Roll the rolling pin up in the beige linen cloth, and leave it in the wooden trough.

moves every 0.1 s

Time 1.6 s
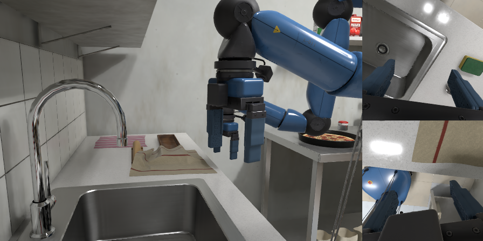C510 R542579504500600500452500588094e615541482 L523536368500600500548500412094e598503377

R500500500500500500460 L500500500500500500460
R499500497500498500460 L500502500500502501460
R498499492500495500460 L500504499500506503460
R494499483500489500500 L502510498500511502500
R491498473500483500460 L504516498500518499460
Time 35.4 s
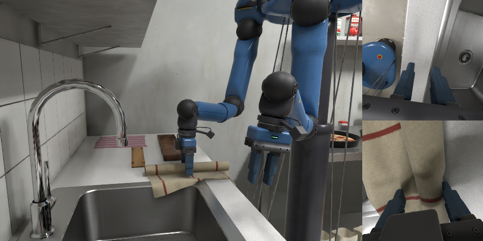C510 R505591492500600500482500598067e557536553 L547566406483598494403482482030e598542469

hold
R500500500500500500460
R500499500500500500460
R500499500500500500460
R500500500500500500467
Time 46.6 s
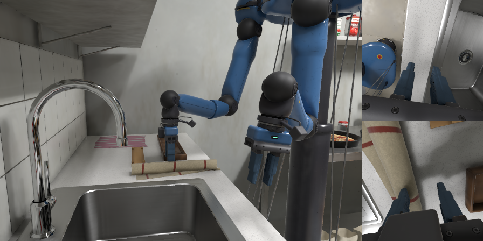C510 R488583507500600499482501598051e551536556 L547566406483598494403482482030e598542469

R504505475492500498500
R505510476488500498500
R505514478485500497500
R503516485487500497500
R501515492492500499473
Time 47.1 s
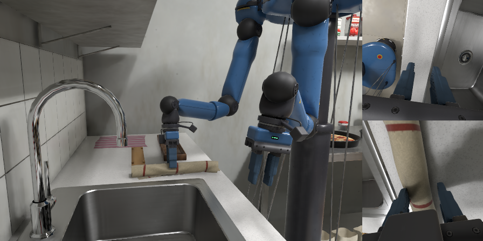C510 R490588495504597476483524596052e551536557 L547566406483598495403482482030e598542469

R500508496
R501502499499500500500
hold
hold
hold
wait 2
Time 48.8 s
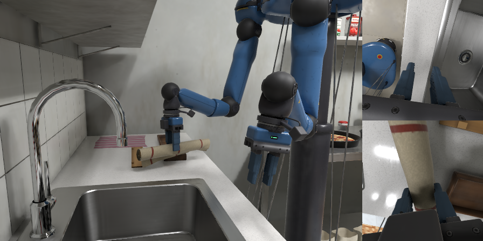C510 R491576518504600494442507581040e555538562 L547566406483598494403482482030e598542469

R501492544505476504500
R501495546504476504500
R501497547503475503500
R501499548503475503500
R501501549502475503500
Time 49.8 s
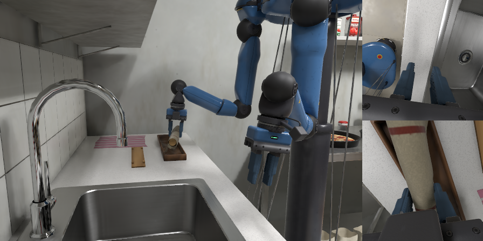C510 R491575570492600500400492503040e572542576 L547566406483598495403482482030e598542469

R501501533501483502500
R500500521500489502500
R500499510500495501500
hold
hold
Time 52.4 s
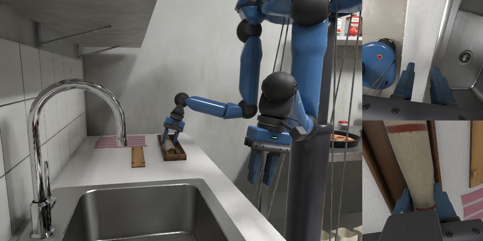C510 R482588578469595495406469485040e579542576 L547566406483598494403482482030e598542469

hold
hold
hold
hold
hold
R501500500500500500510
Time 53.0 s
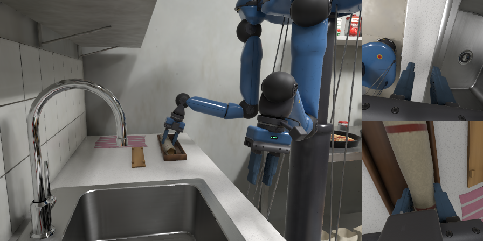C510 R481588578466594495407466485040e580542576 L547566406483598494403482482030e598542469

R500500500500500500508
hold
hold
R501499500
R502496500
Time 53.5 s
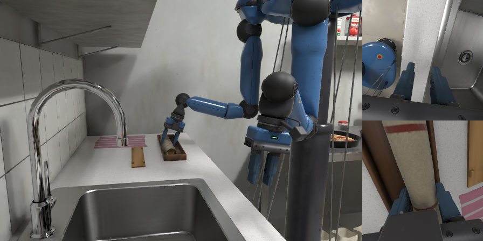C510 R481587578466594495407466485048e580542576 L547566406483598494403482482030e598542469

R503492500
R506484501
R509476502
R512471503
R514469504
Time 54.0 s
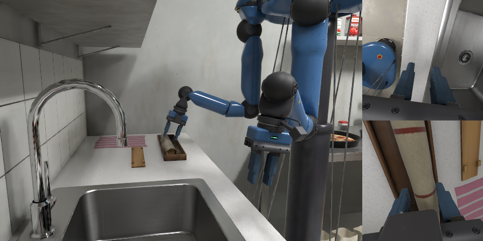C510 R485577579466594495407466485048e582542576 L547566406483598494403482482030e598542469

R517466506
R520464508
R522465510
R522467511
R517475509
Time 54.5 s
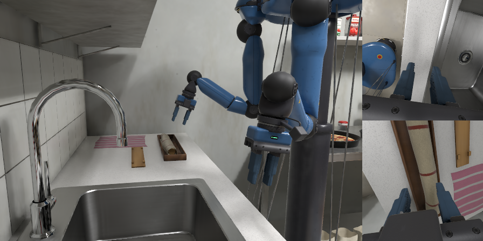C510 R496558584466594495407465485048e585541575 L547566406483598494403482482030e598542469

R511484506
R505492503
hold
R500500500
hold
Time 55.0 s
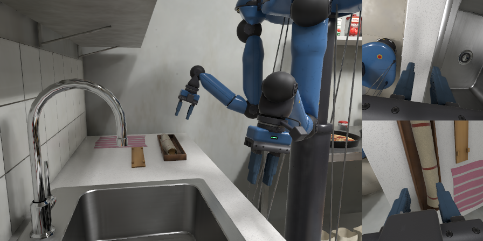C510 R499554586466594495407466485048e585541575 L547566406483598494403482482030e598542469

hold
hold
hold
hold
hold
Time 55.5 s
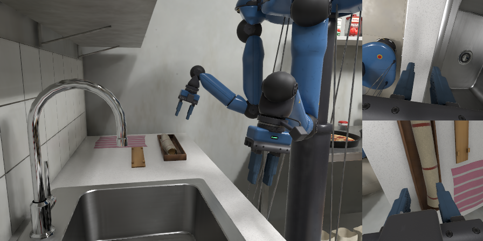C510 R499554586466594495407466485048e585541575 L547566406483598494403482482030e598542469

hold
hold
hold
hold
hold
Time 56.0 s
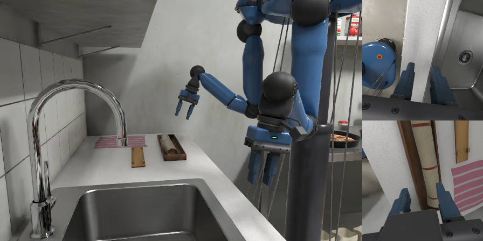C510 R499554586466594495407466485048e585541575 L547566406483598494403482482030e598542469

done
